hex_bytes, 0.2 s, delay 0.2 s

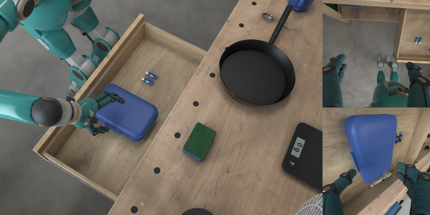R -123 854 362, 57 76 31, 40 -58 71, 88, tips 0 -53 146, 12 52 147, -12 52 147. L 125 622 865, 0 100 0, -50 0 -87, 126, tips 0 75 145, 12 -74 147, -12 -74 147. Camera 976, 4 91 41, 100 -4 0

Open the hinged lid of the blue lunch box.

83A7A78CF8077FC7F94D8800800800800800800800800800800800800800800800000800800800800800800800800800
